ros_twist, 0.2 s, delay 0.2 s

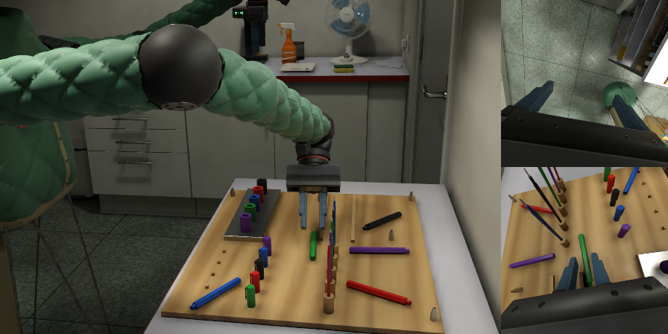R 763 -52 58, 4 -64 -77, -100 -6 0, 26. L 538 692 319, 0 0 -100, 0 -100 0, 110. Base. Camera 842 -1095 555, -18 92 -34, 98 18 -4

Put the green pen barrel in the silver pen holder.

right_twist: {linear: {x: 0.007, y: -0.025, z: -0.067}, angular: {x: -0.01, y: 0.00, z: 0.04}}
right_gripper: {position: 0.026}
left_twist: {linear: {x: 0.000, y: 0.000, z: 0.000}, angular: {x: 0.00, y: 0.00, z: 0.00}}
left_gripper: {position: 0.110}
cmd_vel: {linear: {x: 0.000, y: 0.000}, angular: {z: 0.00}}
